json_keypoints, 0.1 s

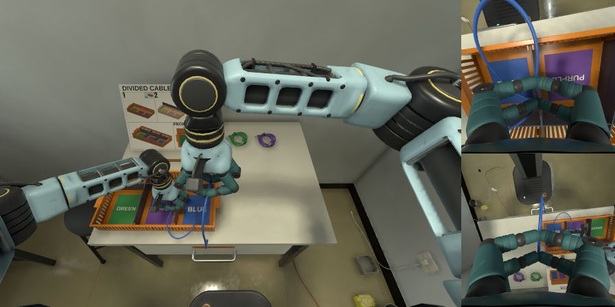R 322 41 1148, -17 0 -98, 11 99 -2, 0, tips 19 -4 110, 19 8 110, -19 6 110, -19 -6 110. L 427 204 830, -14 -5 -99, 14 99 -7, 0, tips 19 4 110, 19 -7 110, -19 -6 109, -19 5 109. Base. Head 0 52. Camera 130 2 1513, 62 0 -79, 0 -100 0
{"right": {"points": [342.9, 40.7, 1266.1, 320.9, 31.1, 1148.1, 323.0, 51.0, 1147.8], "thumb": [18.6, -3.9, 109.9], "index": [18.6, 7.8, 110.1], "middle": [-18.6, 6.4, 109.6], "ring": [-18.6, -6.0, 110.1]}, "left": {"points": [443.8, 210.4, 948.8, 428.5, 214.0, 829.4, 425.6, 194.2, 830.9], "thumb": [18.6, 4.0, 109.7], "index": [18.6, -7.4, 109.9], "middle": [-18.6, -6.1, 109.4], "ring": [-18.6, 5.4, 109.4]}, "base": [0.0, 0.0, 0.000], "head": [-0.001, 0.902]}

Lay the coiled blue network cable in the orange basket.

{"right": {"points": [342.6, 39.3, 1265.1, 320.8, 30.8, 1147.0, 323.0, 50.7, 1146.8], "thumb": [18.6, 5.3, 102.5], "index": [18.6, -6.0, 99.4], "middle": [-18.6, -5.6, 99.6], "ring": [-18.6, 7.3, 99.3]}, "left": {"points": [449.2, 196.4, 945.0, 433.9, 195.6, 825.6, 432.3, 175.8, 827.6], "thumb": [18.6, -5.2, 102.0], "index": [18.6, 6.1, 99.0], "middle": [-18.6, 6.3, 99.0], "ring": [-18.6, -6.8, 99.0]}, "head": [-0.002, 0.903]}
